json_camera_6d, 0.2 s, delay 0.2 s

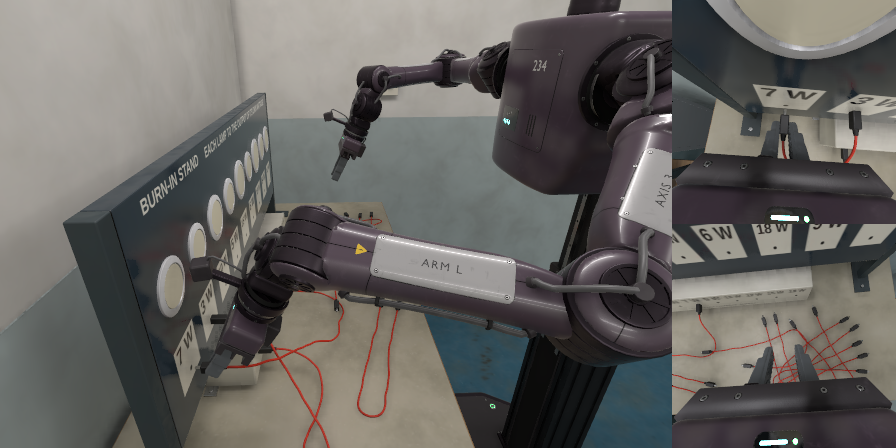R 0 -147 1081, -40 83 39, -3 -44 90, 30. L -173 203 533, -54 76 35, -3 -44 90, 12. Base. Camera 596, -1 -90 -43
{"right": {"position": [0.000, -0.147, 1.081], "rotation": [-0.914, -0.351, -0.201, -0.030, -0.438, 0.899], "gripper": 0.030}, "left": {"position": [-0.173, 0.203, 0.533], "rotation": [-0.840, -0.476, -0.260, -0.032, -0.435, 0.900], "gripper": 0.012}, "base": [0.000, 0.000, 0.000]}

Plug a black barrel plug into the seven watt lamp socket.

{"right": {"position": [0.001, -0.148, 1.081], "rotation": [-0.915, -0.351, -0.201, -0.030, -0.437, 0.899], "gripper": 0.030}, "left": {"position": [-0.194, 0.202, 0.532], "rotation": [-0.840, -0.477, -0.259, -0.031, -0.434, 0.900], "gripper": 0.000}, "base": [0.000, 0.000, 0.001]}
